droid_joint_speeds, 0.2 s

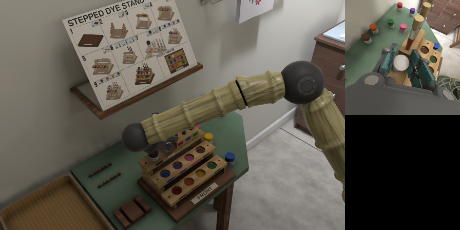R joints 144 6 34 86 -64 -98 -41, 784 -170 182, 3 -74 -68, -99 7 -12, 36. Torso joints 321. Base. Camera 315 522 976, 42 -65 -63, -86 -51 -4

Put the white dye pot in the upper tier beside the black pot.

[-0.07, 0.01, 0.01, -0.09, 0.10, -0.10, -0.19, 0.73, 0.000, 0.000, 0.000, 0.00]
